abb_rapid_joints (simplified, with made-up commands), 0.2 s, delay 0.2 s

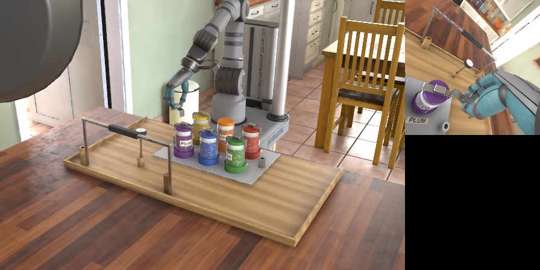R joints -12 -17 -2 123 -31 47 53, 422 3 168, 1 0 -100, 89 -46 1, 10, tips 13 28 104, 20 51 105, 5 51 105. Torso joints 534. Base. Camera 1576 774 705, -78 -46 -42, -51 86 2
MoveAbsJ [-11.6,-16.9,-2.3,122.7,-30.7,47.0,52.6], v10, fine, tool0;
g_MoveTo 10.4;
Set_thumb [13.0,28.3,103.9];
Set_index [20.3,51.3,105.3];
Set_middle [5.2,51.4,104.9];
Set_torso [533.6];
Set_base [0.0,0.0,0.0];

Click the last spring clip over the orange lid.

MoveAbsJ [-22.1,-28.1,4.6,130.7,-23.3,47.9,45.0], v300, fine, tool0;
g_MoveTo 0.0;
Set_thumb [14.7,42.7,98.7];
Set_index [18.9,43.6,102.8];
Set_middle [5.3,43.7,101.8];
Set_base [0.0,-0.1,0.0];
